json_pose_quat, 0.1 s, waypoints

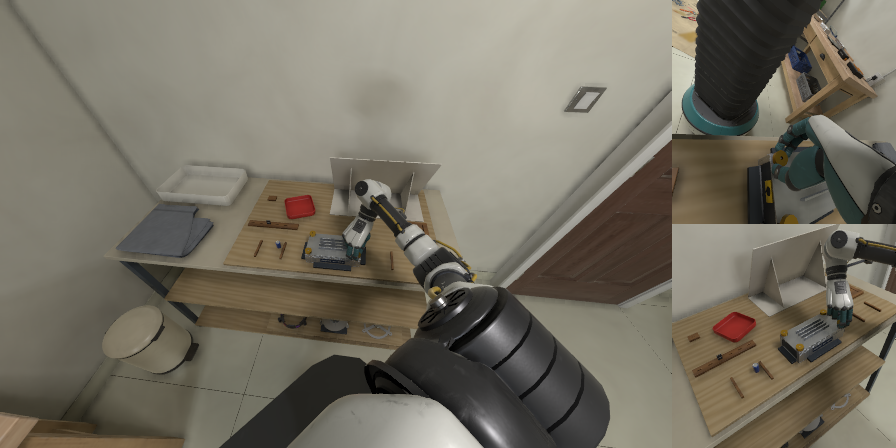R 377 -416 80, 0 0 -100, -21 98 0, 17, tips 15 31 124, 24 63 125, 6 62 125, -10 43 56, -22 41 51. Base. Head -39 45. Camera 57 -57 719, 54 -44 -72, -63 -78 0
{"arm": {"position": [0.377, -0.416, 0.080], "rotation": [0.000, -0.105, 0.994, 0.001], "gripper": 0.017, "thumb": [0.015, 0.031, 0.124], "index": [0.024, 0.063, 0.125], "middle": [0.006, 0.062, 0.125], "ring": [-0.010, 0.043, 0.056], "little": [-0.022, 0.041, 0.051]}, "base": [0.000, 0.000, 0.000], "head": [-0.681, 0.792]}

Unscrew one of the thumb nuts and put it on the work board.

{"arm": {"position": [0.377, -0.415, 0.080], "rotation": [0.000, 0.025, 1.000, 0.002], "gripper": 0.022, "thumb": [0.015, 0.028, 0.124], "index": [0.024, 0.067, 0.125], "middle": [0.006, 0.066, 0.125], "ring": [-0.010, 0.042, 0.056]}, "base": [0.000, 0.000, -0.001], "head": [-0.675, 0.791]}
